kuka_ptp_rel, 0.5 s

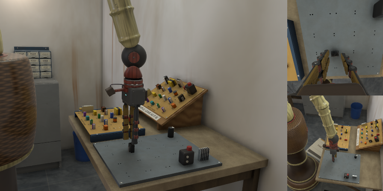R joints 40 30 46 87 1 17 -22, 419 -323 58, 0 0 -100, -31 -95 0, 37. Torso joints 413. Camera -152 -984 412, 67 71 -23, 73 -68 4

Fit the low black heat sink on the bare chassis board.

PTP_REL {A1 0.02, A2 3.00, A3 0.48, A4 -2.05, A5 0.07, A6 -1.26, A7 -0.58}
GRIP(15.1)
